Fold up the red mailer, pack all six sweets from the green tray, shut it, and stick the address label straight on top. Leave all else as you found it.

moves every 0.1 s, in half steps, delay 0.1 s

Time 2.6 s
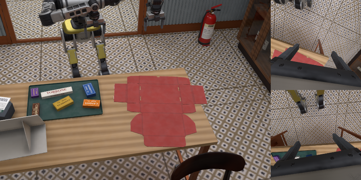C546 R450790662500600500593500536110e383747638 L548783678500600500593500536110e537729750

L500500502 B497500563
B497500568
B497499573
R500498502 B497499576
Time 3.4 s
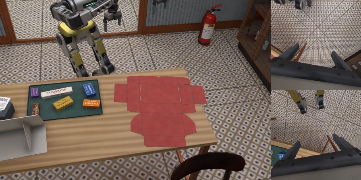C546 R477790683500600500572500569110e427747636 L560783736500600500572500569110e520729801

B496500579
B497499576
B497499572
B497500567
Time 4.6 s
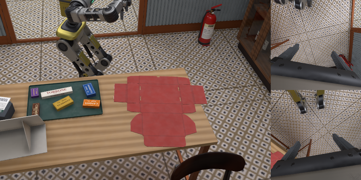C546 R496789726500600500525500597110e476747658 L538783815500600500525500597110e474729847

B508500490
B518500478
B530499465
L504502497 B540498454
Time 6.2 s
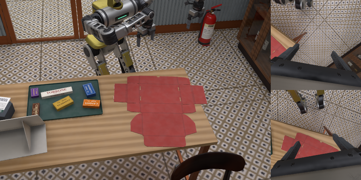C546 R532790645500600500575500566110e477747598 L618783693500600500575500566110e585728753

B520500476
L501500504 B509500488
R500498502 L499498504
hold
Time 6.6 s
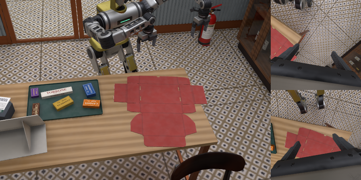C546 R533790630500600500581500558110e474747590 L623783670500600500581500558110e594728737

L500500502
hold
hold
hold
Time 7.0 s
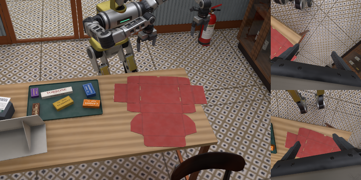C546 R533790630500600500581500558110e474747591 L623783671500600500581500558110e594728738

R502516486497542496460 L504522469487508476460
R502530471495582493460 L506540439471520452460
R501536465493598491460 L505536435466536442460
R501534465492600489466 L506524445467550440466
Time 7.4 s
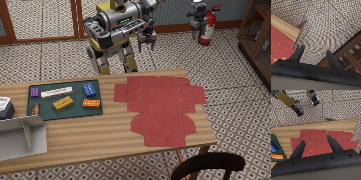C546 R533794626503600497597498523065e472747590 L624789663522597486585488551065e594729740

R501534465492600489500 L506512459471560439500
R499534466495598491500 L504500471478566443500
R500534468495594491500e494496499 L502494484486564445500
R500532470493588491500 L501492490491558449500
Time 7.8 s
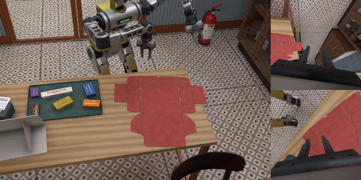C546 R533800620505599490591491459040e469748588 L625791656545578456589460520040e595740751

R501526476495572493500 L499492492494546458500e510660543
R500518482495554495500 L495494493496534470500e509690507
R500514486497542496500 L495498497499526476500e497660492
R498514486497538496500 L496498499499524478500
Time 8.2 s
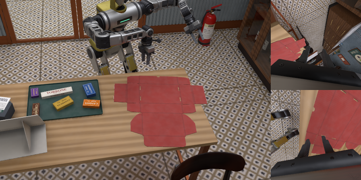C546 R533806614502599483553484416040e469747588 L624789654547559434574433491040e597772759

R498514486497540496500 L498500500499524478500
R501520480496556488500 L494498497498534470500
R502530473495578478500 L487500494496546458500
R502534467494592473500 L479506491495554450500
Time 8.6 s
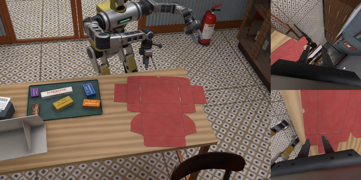C546 R533811610502598480516480403040e469748588 L623788653541549423554419477040e593791759

R501534465492596473500 L472512488495556448500
R501534465492596473500 L467522480495556448500
R499536466494594471500 L460532473497556450500
R499536466494594471500e502514498 L448542463498558454500
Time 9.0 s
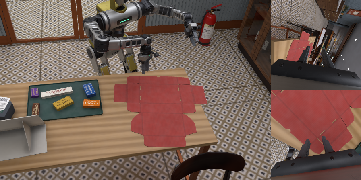C546 R534818603505596472445479419040e467752587 L616792650521533408508406468040e585801764

R499534466494596471500 L441552456498560456500e512506482
R499534466494596471500 L434564447502562455500e521518459
R497534466494594473500 L425574438506564455500e527530436
R499524476495568480500 L420578432510566456500
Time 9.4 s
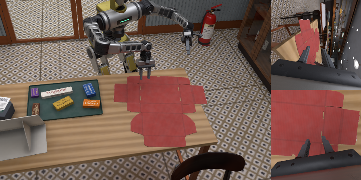C546 R533826595503594465403494477040e468756586 L603804639489532406464411474040e587802760

R499510492497530492500 L422582430516564457500
R500500498 L427576427522562457500
R500500500 L437564424528556454500
L451552420533550447500
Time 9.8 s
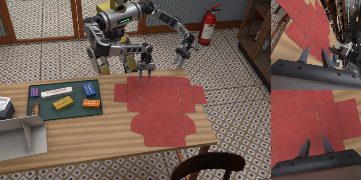C546 R533828593500593462400500499040e469758586 L587821624461551423429430490040e593810738

L469536411540542438500
L488522403543532429500
L505508394540516422500
L515498405530504427500
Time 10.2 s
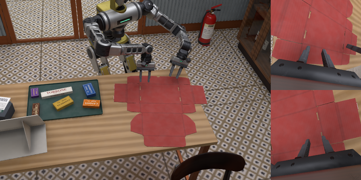C546 R533828593500593462400499498040e469758586 L581829604476585454404473500040e596805703

L513494446516498455500
hold
hold
hold
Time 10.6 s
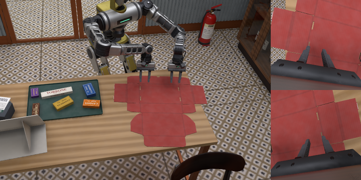C546 R533828593500593462400499498040e469758586 L583828594501593463400500499040e592796683

R501534496 L501534496
R503564494 L503564494
R503566494 L503566494
R502546498 L502546498
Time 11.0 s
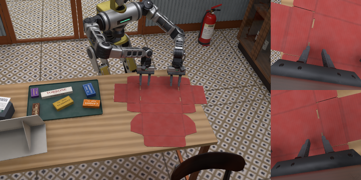C546 R533835592500593463400499498040e470762586 L583835593501593463400500498040e591799684

R500524500 L500524500
L500510500
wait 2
R500508500
R498508498502496500500 L498510502500498500500
R490508487502484500500 L488510512500486500500
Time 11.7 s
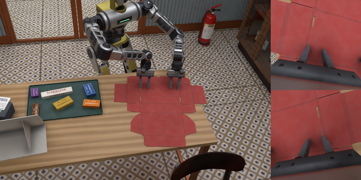C546 R534840592500593462400500498040e471765586 L583840593501593462400500498040e590801684

R480508472500474500500 L475510522502472502500
R475508463500470500500 L467510527502468502500
R477508463500470500500 L467510525502470500500
R479508467500470500500 L469510523504470501500
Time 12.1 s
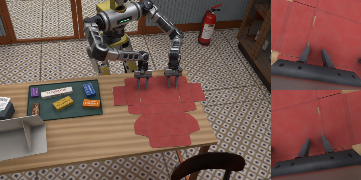C546 R531840588507593463402500482040e464764584 L579840596507592462402500482040e590803686

R481508468500472500500 L471510520504472501500
R486508470500474500500 L470510518502474502500
R488508471500476502500 L472510518502476502500
R488508473500478502500 L472510516504478501500
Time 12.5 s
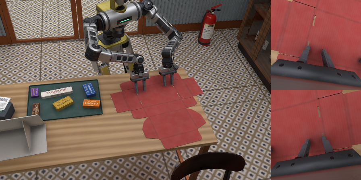C546 R527840582515593466407501462040e455764582 L573840600515592464407500462040e588806686

R488508473500480500500e473492498 L474510514504480501500
R490508475498480500500e480492499 L475510512502482502500
R493508477498482500500e482500499 L477510509502482502500
R493508481500486500500 L479510509502484502500
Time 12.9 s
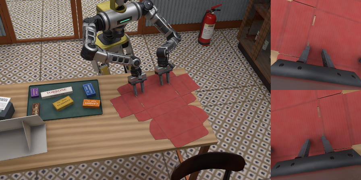C546 R526840577520593468415500448040e449762581 L568840603520592467414500448040e586808684

R494506483500488502500 L481508509502488502500
R494492489500492502500 L489494506502492502500
R497476490500498500540 L498478502502496502540
R503450481 L513452492
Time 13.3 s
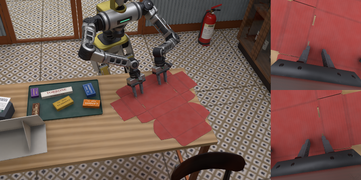C546 R525840575522593470419500441040e446762581 L565840604522592469419500441040e584809683

R509440464500500498500 L532440481498500500500
R515460435499500496500 L558460468e509476491
R518488413499500496500 L579488459496500501500
R523502404499500496500 L586502454494500499500
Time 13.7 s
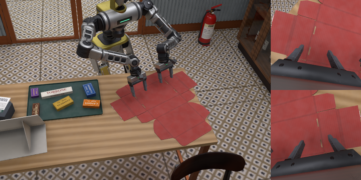C546 R526830566524592469420501441080e444758581 L572830600522592469420499440080e586803680

R523504402497500494500 L590502451494500499500
R521504402497500494500 L588502451494500499500
R521502402497500494500 L588502451494500499500
R523502404497500494500 L588502451494500499500
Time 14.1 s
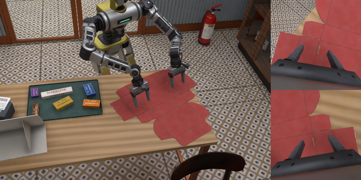C546 R531830545527591469420503441080e448763581 L591830590522591466420497440080e587799678

R522502410497500494500 L583502456494500499500
R512502444 L551502473
L519500491
hold
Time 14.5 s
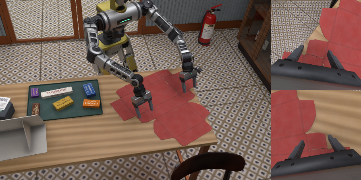C546 R534831527530590468420505441080e457768582 L606831581522590463420495441080e585793672

R500500500
R500506500 L500506498498500500500
R495530505493504495500 L499530492493504495500
R491552511489508491500e477508495 L498552488489506491500
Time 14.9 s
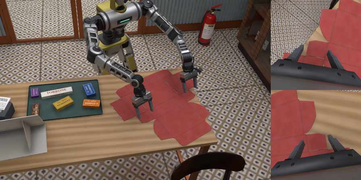C546 R534831527530590467420505441080e458768582 L607831581522590462420495441080e585793672

R493548509 L497548492491506493500
R499528504498502498500 L497530496
R509514507 L491512493500500500500
R518504512 L482504488
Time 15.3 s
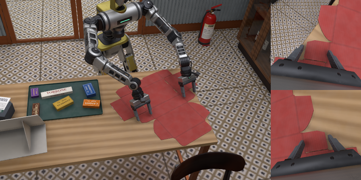C546 R533840529532587462418505443080e455770582 L606840579525586456417495444080e584798675

R516492512 L482494488
R509480509 L487482492
R514468510 L484466490
R518460512 L482458488
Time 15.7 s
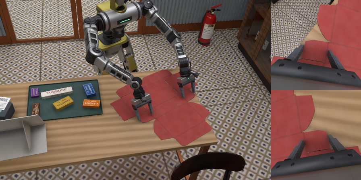C546 R534839530530587461417504444081e456769582 L605839578526587458418497443081e584798673

R522456515 L477458483
R527458520 L471458480
R534462524 L464460477
R529470522503498495495 L469470480497502506495
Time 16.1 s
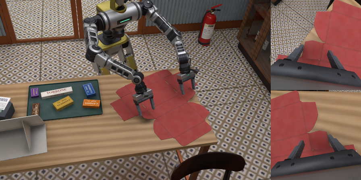C546 R537829531530587460417503444081e456765582 L603830577527587457418497443081e583794671

R494496497512498484500 L505498505488502518500
R457522470518498473500 L541522531482502527500
R457522468513500480500 L544520528487500520500
R482502488
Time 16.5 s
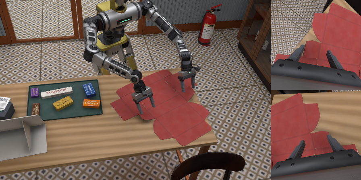C546 R535828530539586466418515444076e451766581 L604828578518586451418485444076e586795675

L502498502
hold
hold
hold
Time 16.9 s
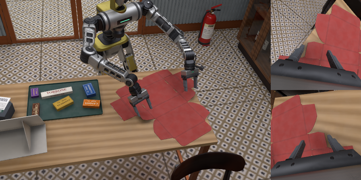C546 R533828529542585468419519445076e448767581 L607828579515585449419481445076e588796677

R493534495509500489494 L505534503493500511494
R489560493515500480500 L506560501487500520500
R509546507512500484500 L486548488488500518500
R538506525505500491496 L460506471493502509496
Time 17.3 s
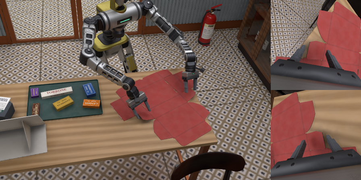C546 R532835528548583473421528446070e446773581 L607835580508584446421472446070e587800679

R545472530500500498500 L455472470498502500500
R536454527498500502490 L462452475502500498489
R536458525499500504500e524466501 L464456475503500495500
R536470523499500504493 L464470475503500495494
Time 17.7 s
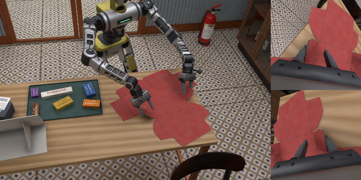C546 R539831533551582474422531446057e449771581 L599831574505582443421469447056e585799675

R540484527497500505500 L460484473501500496500
R542494528 L458494472
R545502532505500493500 L455502470495500507500
R543508530512500482500 L457508470488500518500
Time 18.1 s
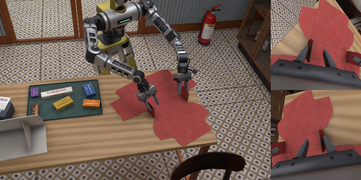C546 R548827539548583472421528446050e456767582 L591827568508583445420472446050e581796669

R536516525515500478500 L462516475485500522500
R529524518515500478500 L471524480485500522500
R520532515510500484500 L480530485490500514500
R514534510 L484534490
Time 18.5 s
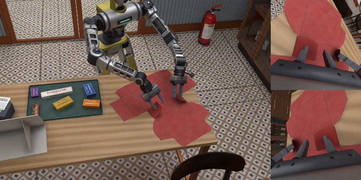C546 R555829544558579479425542449050e458773582 L584829563498579438425458449050e577799668

R509526507 L491528495
R503510504500500500530 L494512501500500502530
R491472511 L491474511
R470444516 L494444531
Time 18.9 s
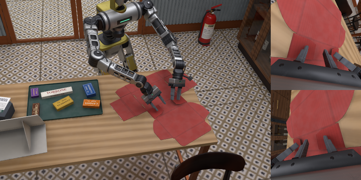C546 R559833546563576481428548450066e459775583 L580833561494575435427452452063e575801668

R457426528501500504500 L489428550506500497500
R441436539499498510500 L486436571509502495500
R423474543499496518500 L488472587515502494500
R413504544499496524500e441468500 L489502598521504491500
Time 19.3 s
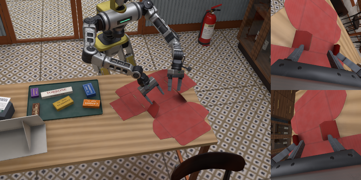C546 R550821552559578481426544450080e448766581 L578821571496578438426456449080e582801674

R407518545500496526500e444474504 L490518604525504490500
R405520545499496524500e446478505 L490522604525504490500
R405522545499498524500e447486507 L490522604523504491500
R407520545500498526500 L490518604523504489500
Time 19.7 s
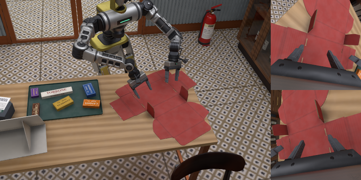C546 R530823562545587482421530447080e435760582 L576823593500587451422470445080e589804685

R406522547498496527500 L491522606525504488500
R405522545497496525500 L492520604525504490500
R405522545500496526500 L490520604525504490500
R413518542499496524500 L491518598523502491500e523486547
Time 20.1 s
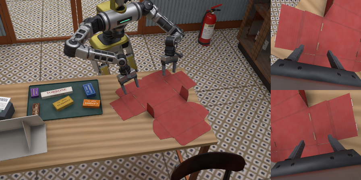C546 R510827572530594481418515445080e424759584 L574827615506594466419485444080e594806696

R445512526500498516500 L497512563515502494500e519482532
L499504522e508490513
R498502500
hold
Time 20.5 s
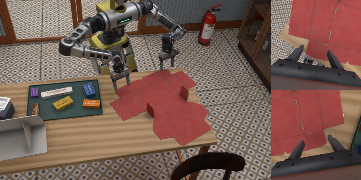C546 R498830578519596481417505444080e418759586 L573830629510596475417495444080e597803702

R498506500 L500506502
R498534500 L494534503500498500500
R498562502500498500500 L490562503
R498556502 L492556501
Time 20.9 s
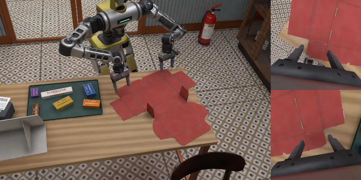C546 R498833578519596482417505444080e418760585 L572833629511596476417495444080e596804703

R500532502 L496532499
R509514507 L489512493
R518502512 L482504488
R518492512 L482494488
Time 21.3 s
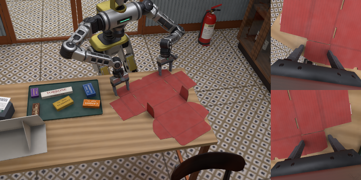C546 R498841579518596481418505443080e421763584 L571841629512596476418496443081e595807704

R511480509 L489482493
R514466510e504480501 L487468492
R516460512 L482460488
R522458515 L478456485e504478473
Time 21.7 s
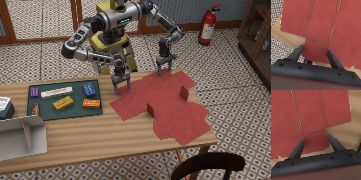C546 R500837580517597481417503444081e422761584 L570837628512597477418497443082e595807701

R527458520 L471456482e508468469
R532460524 L466460476e507464465
R527470520505498493495 L471470480495502507494e507468477
R489494491512500484500 L509494507488500516500e520488544
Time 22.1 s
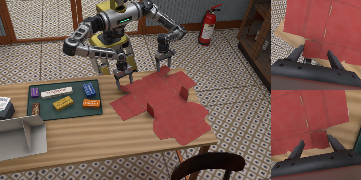C546 R503829582517597480417503444081e425757584 L567829626513597477418497443081e596800695

R451512464517500475500 L549514536483500525500
R455514470512500482500 L545514532486500518500
R482504488
hold
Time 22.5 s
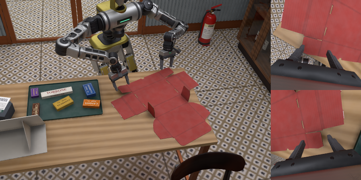C546 R498828579529595488419518444076e411761588 L571829629501595470419483444075e600799709

L500500500
R500500500
hold
hold
R507510507500504500500 L519510503500504502500
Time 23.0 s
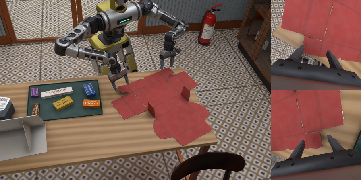C546 R498829579530595489419519444076e411761588 L571829629500595468419481444075e601799709

R512522512502506498494 L535522505499506504494
R507536507509504489500 L529538506493504511500
R502544502513502480500 L510544503486502518500
R518530512510500482500 L482528488488500516500
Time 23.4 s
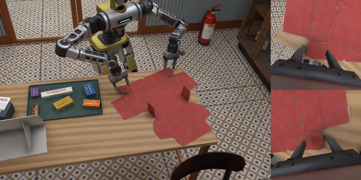C546 R499835580534594492419525448070e412763588 L576835630493594465419475447069e601799715

R540502527505500491496 L460502473495500509496
R544472528 L455474470
R538454525500500502489e535474487 L458452474500500500489
R536456523496500503500 L462454477501500496500
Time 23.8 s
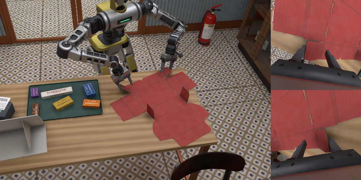C546 R506833585540592495420532449056e414765587 L570833626488592462420468448056e600802713

R538470525496500503494 L462470475503500495494
R540484527499500504500 L460486473503500495500
R544492528 L456494472
R544502528505500493500 L455502470495500509500
